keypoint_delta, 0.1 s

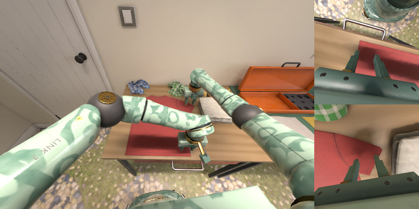R 220 521 484, 0 100 0, 100 0 0, 39. L 143 518 184, 1 100 0, -100 1 -1, 39. Base. Head -8 48. Camera 1347, 0 74 67, 100 0 0

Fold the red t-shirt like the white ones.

R502509499 L498509495
